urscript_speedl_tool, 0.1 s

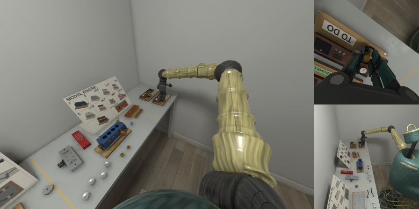R 51 563 864, 0 100 0, -22 -1 -97, 22. Base. Camera 623, 0 60 80, 100 0 0

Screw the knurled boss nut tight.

speedl(in_tool([0.005, 0.001, -0.003, -0.01, 0.00, 0.55]), a=5)
rq_move(253)
set_base([0.000, 0.000, 0.00])
